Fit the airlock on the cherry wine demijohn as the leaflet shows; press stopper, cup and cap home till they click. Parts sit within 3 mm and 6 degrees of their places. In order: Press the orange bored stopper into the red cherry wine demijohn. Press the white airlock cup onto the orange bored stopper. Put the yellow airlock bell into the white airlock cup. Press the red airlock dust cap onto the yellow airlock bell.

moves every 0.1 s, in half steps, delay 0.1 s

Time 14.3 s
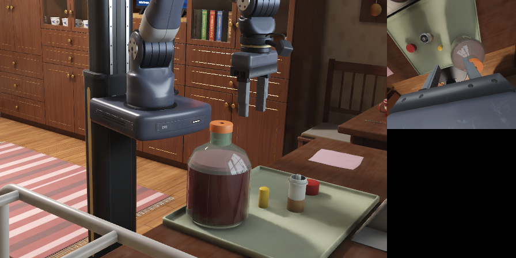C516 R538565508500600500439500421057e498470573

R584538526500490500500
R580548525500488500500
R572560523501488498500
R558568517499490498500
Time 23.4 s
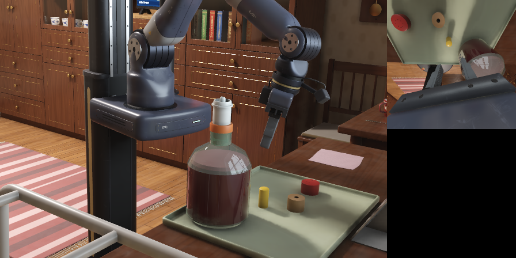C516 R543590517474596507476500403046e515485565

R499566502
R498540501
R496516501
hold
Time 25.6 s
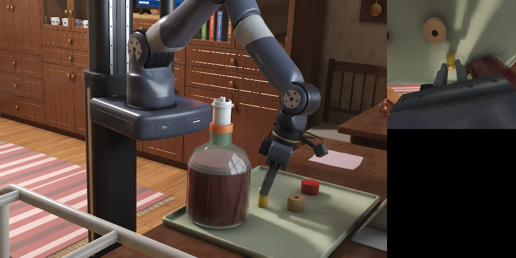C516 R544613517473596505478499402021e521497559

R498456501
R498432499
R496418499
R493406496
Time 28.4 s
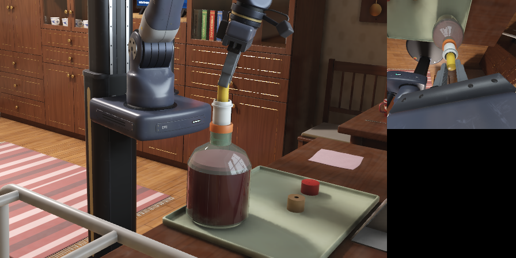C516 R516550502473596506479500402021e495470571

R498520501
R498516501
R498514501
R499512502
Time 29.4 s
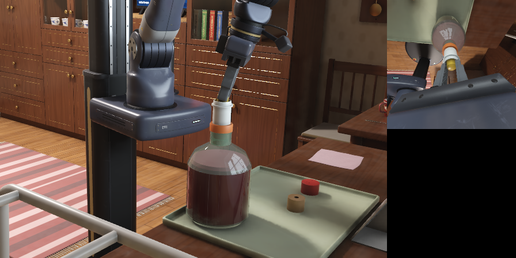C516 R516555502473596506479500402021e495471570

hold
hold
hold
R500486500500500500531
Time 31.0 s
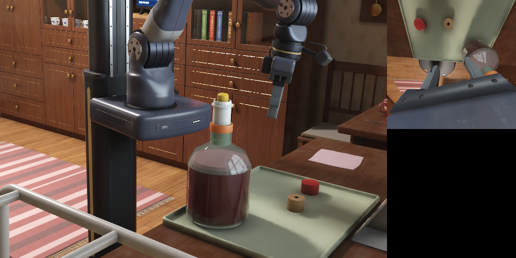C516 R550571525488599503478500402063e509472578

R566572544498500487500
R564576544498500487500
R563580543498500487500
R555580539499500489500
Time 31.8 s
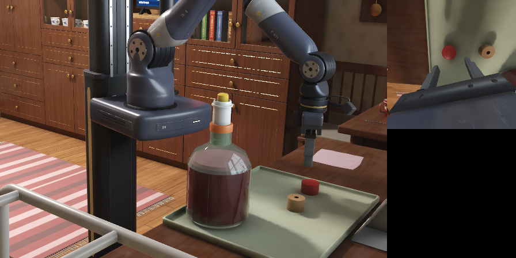C516 R575605541500600500478500402063e528488576

R501516502
hold
hold
hold
hold
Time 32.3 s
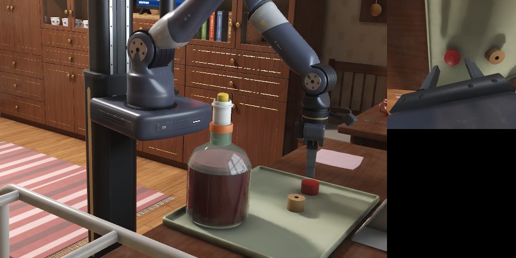C516 R576609542500600500478500402063e529489576

R501512496
R506526493
R504536495
R501538498
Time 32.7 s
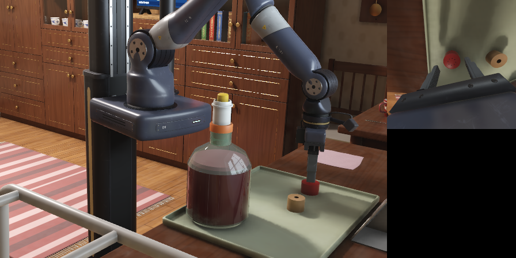C516 R577614541500600500479500402063e532493574

R498532501
R498520501
R498510499
hold
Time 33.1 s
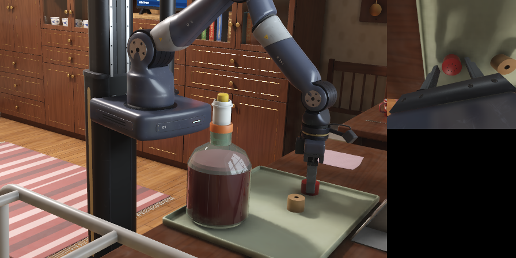C516 R577620541500600500479500402063e533496573

hold
R498498501500500500460
R498498501500500500460
R498498501500500500460
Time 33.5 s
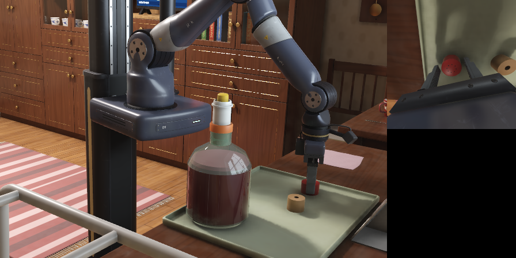C516 R577620541500600500479500402056e533496573

R498498501500500500460
R498498499501500498460
R498498499501500498490
R498498501500500500490
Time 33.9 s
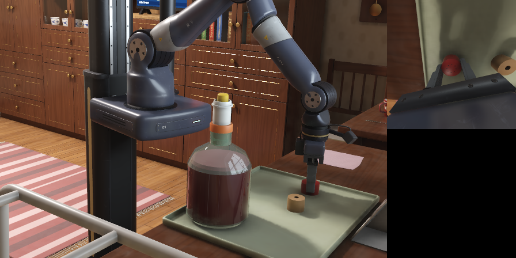C516 R577620541500600500478500402043e533496573

R498498501500500500490
hold
hold
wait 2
R498478499
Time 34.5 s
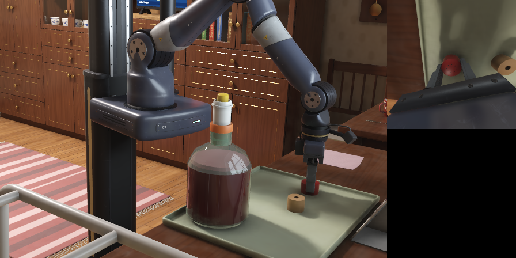C516 R577620541500600500478500402043e533496573

R496454499
R490430497
R485416494
R477404485
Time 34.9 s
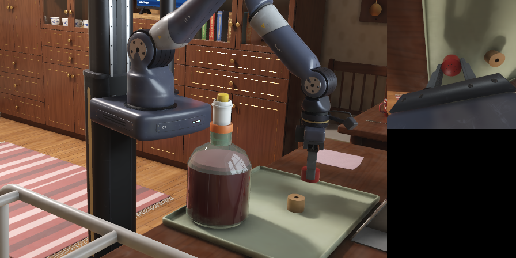C516 R576606540501600500479500402043e528487576

R468402480
R459404476
R454410472
R449412469
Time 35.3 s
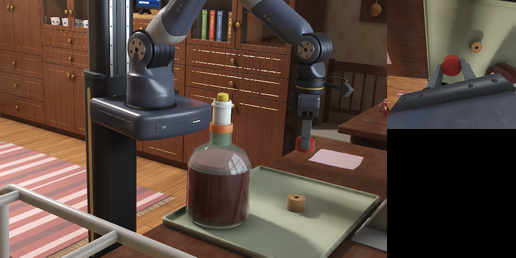C516 R568585534501600500478500402043e516476579

R445418467
R440420464
R438426461
R435428458
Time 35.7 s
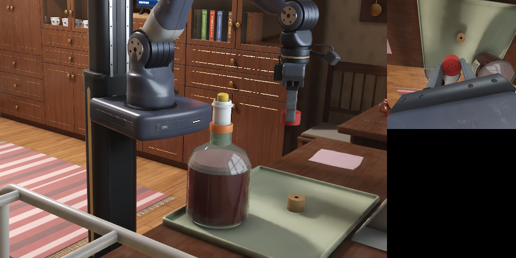C516 R555568527501600500478500402043e505468581

R429430457
R427436456
R426442454
R423446451
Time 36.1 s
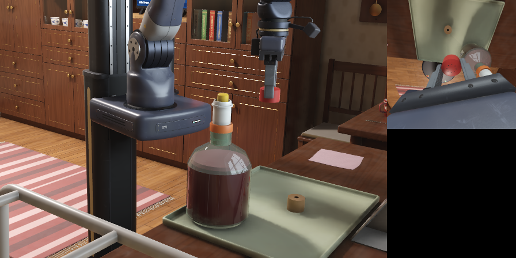C516 R539554517501600500478501402043e495464582

R421450450
R420460452
R424468453
R436480461498498501500
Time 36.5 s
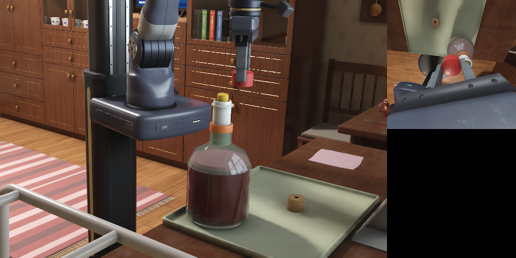C516 R522544506501600501478501402043e488463580

R452490472
R473494484
hold
R499500502
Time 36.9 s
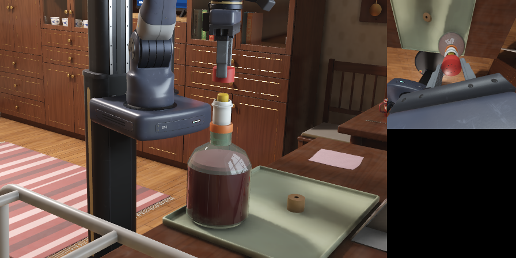C516 R516543502500600500479500402043e486463578

hold
hold
hold
R499518502
R499536502
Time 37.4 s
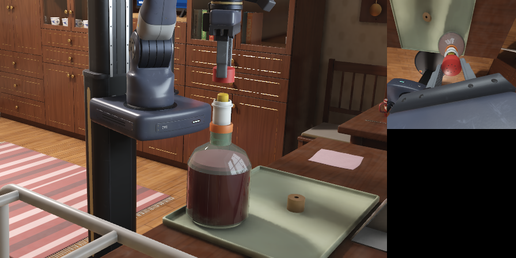C516 R516545502500600500479500402043e486463578

R500542500
R498536499
R498530501
R498520501
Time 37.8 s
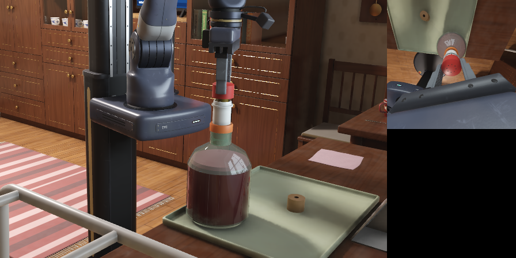C516 R516553502500600500479500402043e487465576

R499514502
R499510502
R499510502
R498512499
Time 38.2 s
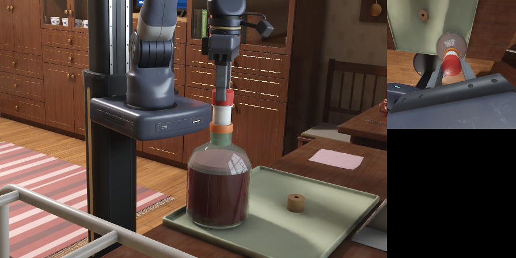C516 R516555502500600500479500402043e487465575

R498516499
R498518499
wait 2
R500506500
R499498502
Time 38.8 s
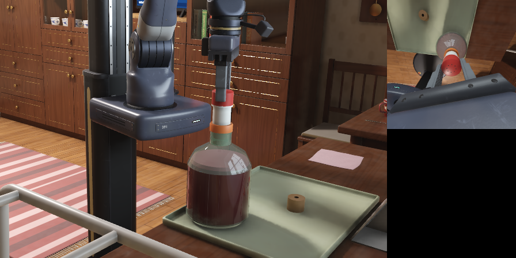C516 R516555502500600500479500402043e487465575

R498496501
hold
hold
R498496499500500500511
hold
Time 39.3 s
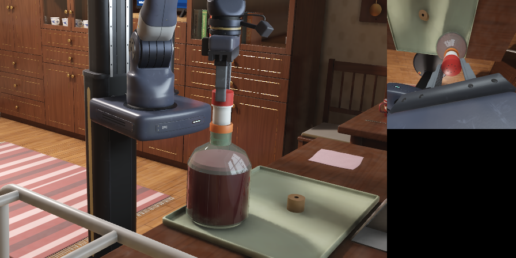C516 R516555502500600500479500402045e487465575

R499498502
R499498502
R499486502500500500525
R498464501
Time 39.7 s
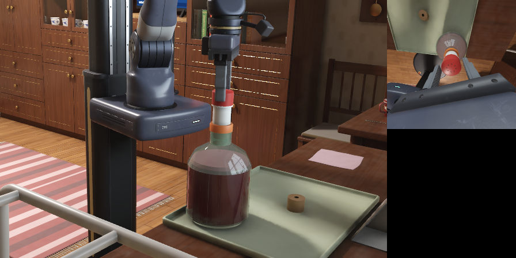C516 R516555502500600500479500402059e487465576

R494444507
R485432516
R470432531
R456448545
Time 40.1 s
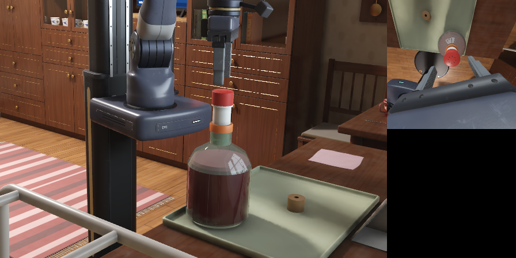C516 R514542505500600500479500402079e484461583

R455468547
R461484541
R474496526
hold
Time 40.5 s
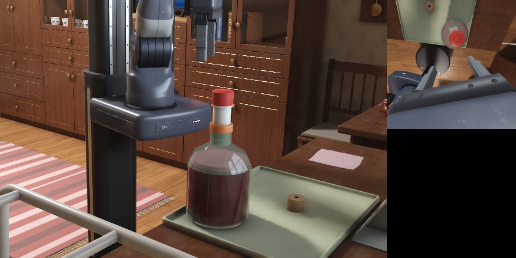C516 R505536514500600500479500402079e479457592

hold
hold
hold
hold
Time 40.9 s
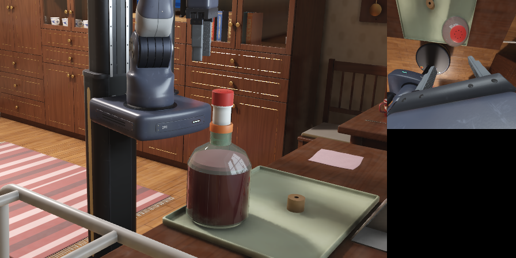C516 R504536514500600500479500402079e479457592

hold
hold
hold
hold
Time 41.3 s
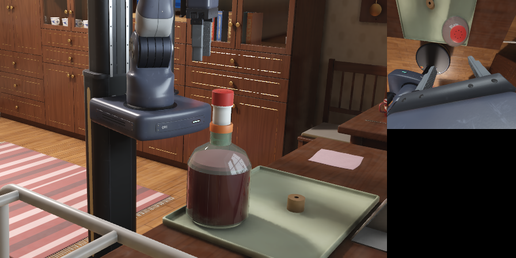C516 R505536514500600500479500402079e479457592

hold
hold
hold
hold
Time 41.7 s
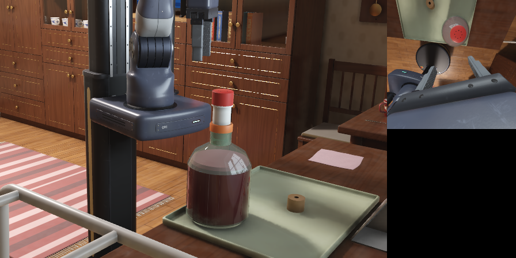C516 R505536514500600500479500402079e479457592

done
